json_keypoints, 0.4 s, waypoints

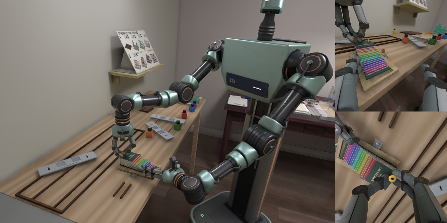R 654 -169 71, 0 0 -100, 93 -36 0, 5, tips 0 -12 145, 12 11 146, -12 10 146. L 536 -52 40, -5 -98 -21, -100 5 0, 126, tips 0 75 145, 12 -74 147, -12 -74 147. Base. Camera 957 594 615, -52 -76 -39, -83 55 5
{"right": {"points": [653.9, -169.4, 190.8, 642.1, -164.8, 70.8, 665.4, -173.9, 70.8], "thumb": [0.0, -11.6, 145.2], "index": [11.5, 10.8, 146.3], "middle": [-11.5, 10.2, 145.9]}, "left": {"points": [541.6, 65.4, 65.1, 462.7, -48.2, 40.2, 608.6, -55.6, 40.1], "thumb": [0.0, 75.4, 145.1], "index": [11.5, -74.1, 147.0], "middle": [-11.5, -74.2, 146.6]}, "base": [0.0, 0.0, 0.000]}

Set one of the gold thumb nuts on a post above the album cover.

{"right": {"points": [654.5, -167.6, 188.5, 651.6, -158.1, 68.5, 657.9, -177.1, 68.5], "thumb": [0.0, -2.8, 141.5], "index": [11.5, 2.4, 143.2], "middle": [-11.5, 3.6, 143.2]}, "left": {"points": [537.3, 62.2, 58.0, 458.6, -51.4, 32.8, 604.5, -58.6, 32.5], "thumb": [0.0, 75.4, 145.5], "index": [11.5, -73.4, 147.2], "middle": [-11.5, -73.7, 146.7]}, "base": [-0.1, -0.1, 0.000]}
